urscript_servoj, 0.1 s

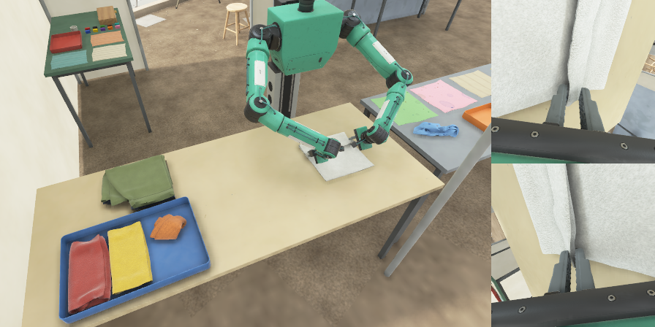R joints 68 24 -98 74 107 -95 -41, 495 -130 811, -67 -1 -74, 74 1 -67, 8. L joints 60 24 -84 75 98 -103 -37, 491 119 812, -67 -1 -74, -74 -1 67, 17. Torso joints 688. Base. Camera 1423 -798 1870, -66 23 -72, 34 94 -2
servoj([1.1924, 0.4238, -1.7139, 1.2985, 1.8715, -1.6666, -0.7109]) # right
rq_move(237) # right
servoj([1.0425, 0.4167, -1.4650, 1.3063, 1.7120, -1.7924, -0.6467]) # left
rq_move(215) # left
set_torso([0.688])
set_base([0.000, 0.000, 0.0000])

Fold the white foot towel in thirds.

servoj([1.1920, 0.4170, -1.7124, 1.2830, 1.8717, -1.6713, -0.7187]) # right
rq_move(216) # right
servoj([1.0449, 0.4127, -1.4641, 1.2942, 1.7116, -1.7958, -0.6546]) # left
rq_move(203) # left
set_base([0.000, 0.000, 0.0001])
